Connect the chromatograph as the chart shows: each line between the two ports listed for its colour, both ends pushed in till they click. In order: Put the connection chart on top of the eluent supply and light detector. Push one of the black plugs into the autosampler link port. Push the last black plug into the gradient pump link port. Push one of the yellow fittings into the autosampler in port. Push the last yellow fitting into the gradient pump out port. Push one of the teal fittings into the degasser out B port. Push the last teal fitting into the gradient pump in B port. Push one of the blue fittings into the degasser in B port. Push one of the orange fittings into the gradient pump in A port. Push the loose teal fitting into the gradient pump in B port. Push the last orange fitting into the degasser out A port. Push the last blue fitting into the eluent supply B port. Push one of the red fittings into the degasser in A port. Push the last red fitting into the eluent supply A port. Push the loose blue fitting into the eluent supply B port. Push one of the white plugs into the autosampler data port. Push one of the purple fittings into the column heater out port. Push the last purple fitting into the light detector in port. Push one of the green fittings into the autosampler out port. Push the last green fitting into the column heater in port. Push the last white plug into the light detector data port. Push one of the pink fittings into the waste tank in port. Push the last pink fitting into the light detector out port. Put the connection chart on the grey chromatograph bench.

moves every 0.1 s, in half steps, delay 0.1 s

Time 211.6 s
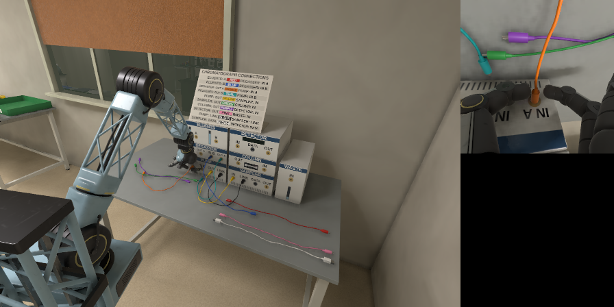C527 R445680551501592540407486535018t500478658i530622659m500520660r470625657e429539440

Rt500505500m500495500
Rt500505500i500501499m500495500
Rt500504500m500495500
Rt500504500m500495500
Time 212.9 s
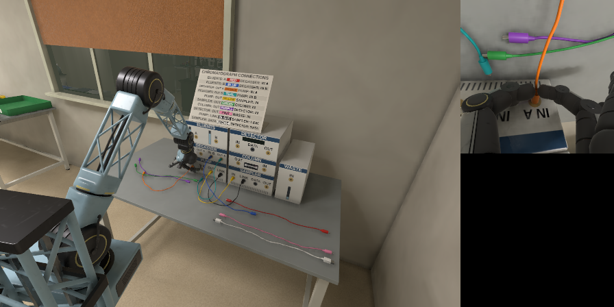C527 R445680551501592540407486535002t500485658i530616664m500511661r470616664e429539440

R505498514i500492505r500492505
R505498514i500492505r500492505
Ri500492505r500492505
Ri500492505r500492505
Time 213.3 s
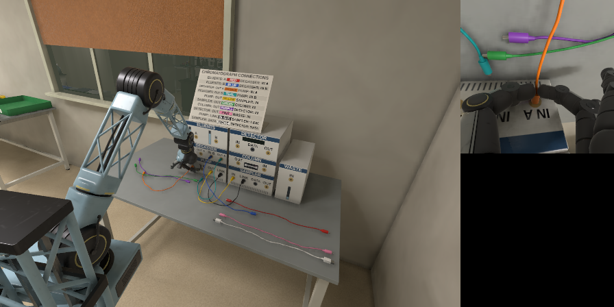C527 R445680551501592540407486535002t500485658i530606671m500511661r470606671e429539440

Rr500492504
hold
hold
R505496512r500497501
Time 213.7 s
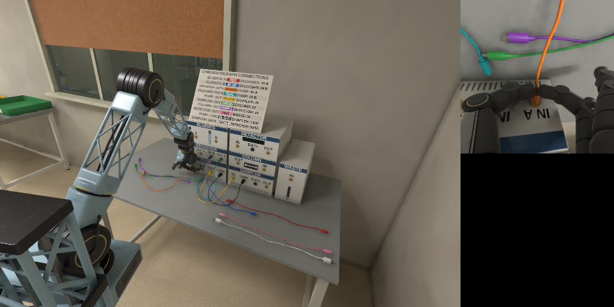C527 R445680551501592540407486535002t500485658i530600675m500511661r470597675e429539440

R504494510
hold
R505494512
R505496514
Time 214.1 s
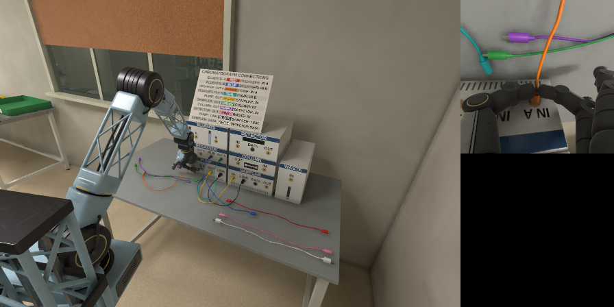C527 R445680551501592540407486535002t500485658i530599675m500510661r470595676e429539440

R503496516
hold
R505498514
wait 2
Re497504505
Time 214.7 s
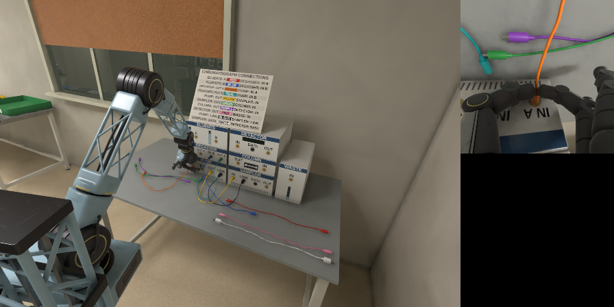C527 R445680551501592540407486535002t500485658i530599675m500510661r470595676e429539440

Re485502510
Re476502513
R505498514e474502512
Re474502512
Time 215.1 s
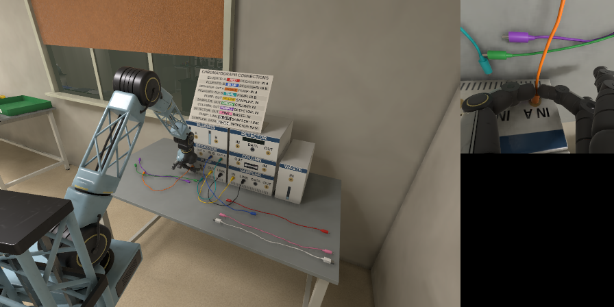C527 R445680551501592540407486535002t500485658i530599675m500510661r470595676e425539441

Re472502514
Re471504515
Re471504515
Re471504515
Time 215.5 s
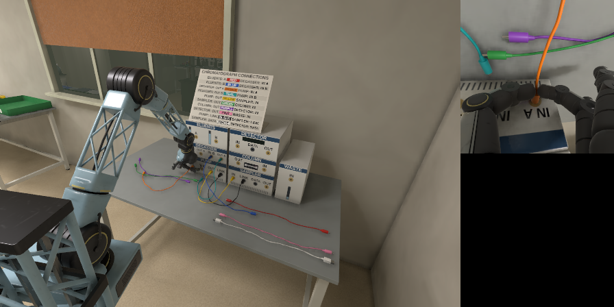C527 R445680551501592540407486535002t500485658i530599675m500510661r470595676e419538443

Re471504515
Re468506515
Re466508516
R506498513e466508516
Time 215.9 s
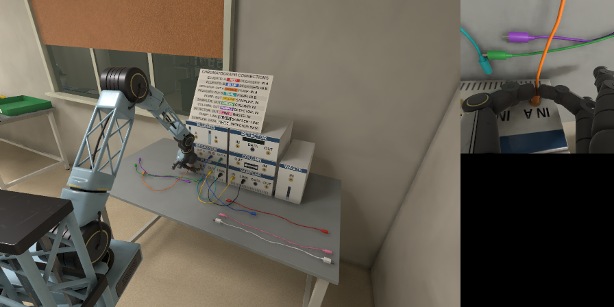C527 R445680551501592540407486535002t500485658i530599675m500510661r470595676e413539445

Re466508516
Ri500500499e468508515
R504498507t500511493i500507496m500481487r500508496
R501498502t500501498i500518488m500496495r500520489
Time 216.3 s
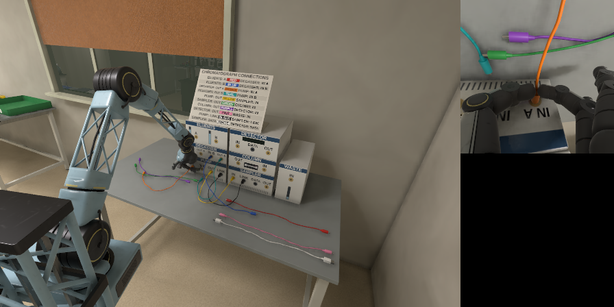C527 R445680551501592540407486535002t500485658i530600674m500510661r470596676e407539447

Rt500494500i500522485m500508499r500519489
Rt500493500i500518486m500510499r500519487
Rt500492501m500510501r500514489
R499500498t500496500m500504500
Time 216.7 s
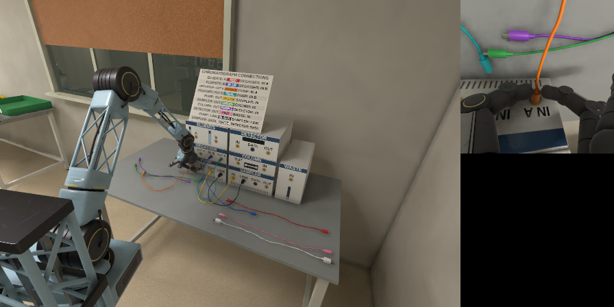C527 R445680552501592540407486535017t500479658i530623658m500519660r470620661e407539447

R498494494t500499500
R496486490m500499500
R491474481
R490470474
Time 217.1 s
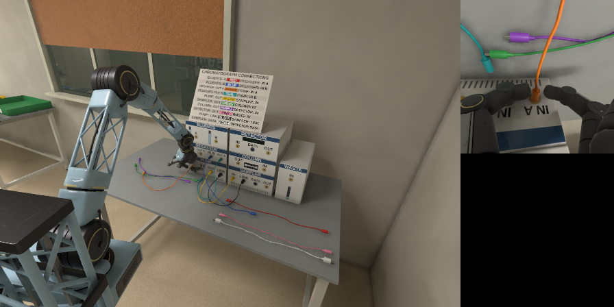C527 R444677549501592540407486535018t500478658i530624657m500520660r470624657e406537444

R505476469503498500500
R523488466506498498500
R541494462509498498500
R542494460510496496500
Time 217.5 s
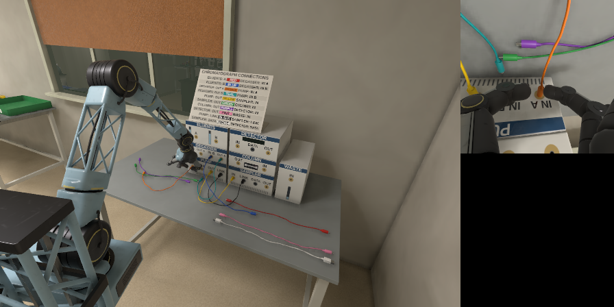C527 R448674542502590544407486533018t500478658i530625657m500519660r470625657e411532436

R551496461510496496500e554484461
R560498466513494497500e556490467
R567500473513494497500e561496470
R569502479511496498500e560504477
